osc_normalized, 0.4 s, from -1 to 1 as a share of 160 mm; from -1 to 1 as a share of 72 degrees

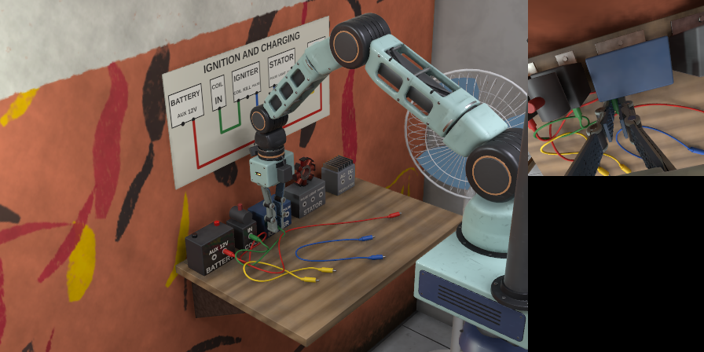R 611 -12 53, -3 1 -100, 1 -100 -1, 10. Base. Camera -481 1093 986, 63 -62 -46, -72 -70 -5

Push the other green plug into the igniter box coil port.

[0.063, -0.001, -0.002, 0.000, 0.000, 0.000, 1.00, -0.002, 0.000, 0.000]
